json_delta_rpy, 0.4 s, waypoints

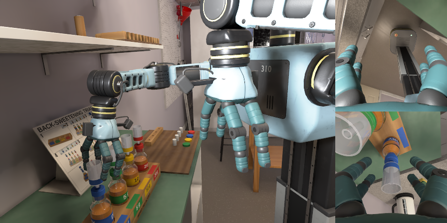R 566 -28 213, 17 12 -98, -55 83 0, 66, tips 18 -41 131, 19 41 131, -19 40 131, -19 -40 131. L 331 202 330, 0 0 -100, 0 -100 0, 112, tips 19 66 131, 19 -66 131, -19 -66 131, -19 66 131. Base. Camera 517 514 485, -24 -94 -25, -96 26 -6

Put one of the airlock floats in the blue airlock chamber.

{"right": {"position": {"x": -20.2, "y": -31.3, "z": 53.6}, "rotation": {"roll": -0.1, "pitch": 0.0, "yaw": -0.5}, "grip": 0.39, "thumb": {"thumb_x": 0.0, "thumb_y": 12.0, "thumb_z": 0.0}, "index": {"index_x": 0.0, "index_y": -12.0, "index_z": 0.0}, "middle": {"middle_x": 0.0, "middle_y": -11.5, "middle_z": 0.0}, "ring": {"ring_x": 0.0, "ring_y": 11.2, "ring_z": 0.0}}, "left": {"position": {"x": -0.1, "y": 0.4, "z": -0.1}, "rotation": {"roll": 0.0, "pitch": -0.1, "yaw": 0.0}}}
